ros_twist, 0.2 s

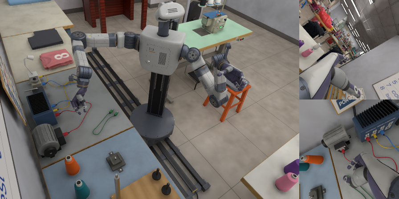R 651 -287 952, 51 62 -59, 26 -77 -58, 13, tips 15 27 124, 15 66 125, 7 43 74, -10 40 66, -21 39 60. L 448 433 1268, 96 -23 13, -24 -97 1, 96, tips 15 12 123, 21 -106 124, 4 -106 125, -13 -107 122, -28 -104 102. Base. Camera 1285 243 1851, -69 -16 -71, -30 95 8

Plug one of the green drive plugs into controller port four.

right_twist: {linear: {x: -0.018, y: 0.009, z: -0.007}, angular: {x: -0.01, y: -0.10, z: 0.30}}
right_gripper: {position: 0.013}
right_thumb: {thumb_x: 0.000, thumb_y: 0.000, thumb_z: 0.000}
right_index: {index_x: 0.000, index_y: 0.000, index_z: 0.000}
right_middle: {middle_x: 0.000, middle_y: 0.000, middle_z: 0.000}
right_ring: {ring_x: 0.000, ring_y: 0.000, ring_z: 0.000}
right_little: {little_x: 0.000, little_y: 0.000, little_z: 0.000}
left_twist: {linear: {x: 0.000, y: 0.000, z: 0.000}, angular: {x: 0.00, y: 0.00, z: 0.00}}
left_gripper: {position: 0.096}
left_thumb: {thumb_x: 0.000, thumb_y: 0.000, thumb_z: 0.000}
left_index: {index_x: 0.000, index_y: 0.000, index_z: 0.000}
left_middle: {middle_x: 0.000, middle_y: 0.000, middle_z: 0.000}
left_ring: {ring_x: 0.000, ring_y: 0.000, ring_z: 0.000}
left_little: {little_x: 0.000, little_y: 0.000, little_z: 0.000}
cmd_vel: {linear: {x: 0.000, y: 0.000}, angular: {z: 0.00}}
